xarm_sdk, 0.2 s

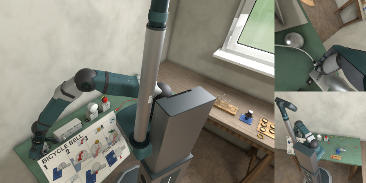R 281 569 38, 43 -24 -87, -39 82 -42, 0, tips 17 36 125, 16 56 126, 7 45 63. Camera -432 453 953, 66 -43 -61, -49 -87 9
arm.set_servo_cartesian([280.6, 569.1, 37.8, -154.3, 15.1, -147.3])
arm.set_gripper_position(0)
arm.move_thumb(17.3, 35.6, 124.5)
arm.move_index(16.3, 55.6, 125.5)
arm.move_middle(6.6, 44.8, 62.6)

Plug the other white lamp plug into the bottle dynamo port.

arm.set_servo_cartesian([291.5, 571.5, 37.6, -154.3, 15.1, -147.8])
arm.move_thumb(18.8, 68.2, 109.5)
arm.move_index(23.1, 23.4, 107.5)
arm.move_middle(6.6, 44.8, 62.9)
